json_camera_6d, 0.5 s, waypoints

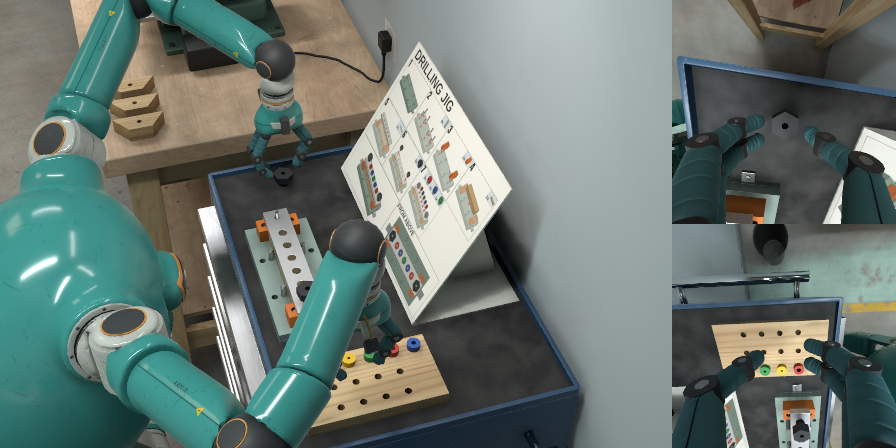R 33 199 1511, 2 72 69, -96 21 -19, 43, tips 0 -31 146, 12 30 147, -12 30 147. L -102 -113 1965, 2 73 69, 93 -27 26, 42, tips 0 30 146, 12 -29 146, -12 -29 146. Base. Camera 1313, -2 -73 -69
{"right": {"position": [0.033, 0.199, 1.511], "rotation": [0.281, 0.659, -0.698, -0.959, 0.209, -0.189], "gripper": 0.043, "thumb": [0.000, -0.031, 0.146], "index": [0.012, 0.030, 0.147], "middle": [-0.012, 0.030, 0.147]}, "left": {"position": [-0.102, -0.113, 1.965], "rotation": [-0.372, -0.632, 0.680, 0.928, -0.266, 0.260], "gripper": 0.042, "thumb": [0.000, 0.030, 0.146], "index": [0.012, -0.029, 0.146], "middle": [-0.012, -0.029, 0.146]}, "base": [0.000, 0.000, 0.000]}

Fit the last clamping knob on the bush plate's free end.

{"right": {"position": [0.033, 0.198, 1.511], "rotation": [0.281, 0.658, -0.698, -0.959, 0.209, -0.189], "gripper": 0.043, "thumb": [0.000, -0.030, 0.146], "index": [0.012, 0.030, 0.147], "middle": [-0.012, 0.030, 0.147]}, "left": {"position": [-0.101, -0.097, 1.980], "rotation": [-0.397, -0.625, 0.672, 0.918, -0.283, 0.279], "gripper": 0.042, "thumb": [0.000, 0.030, 0.146], "index": [0.012, -0.029, 0.146], "middle": [-0.012, -0.029, 0.146]}, "base": [0.000, 0.000, 0.000]}
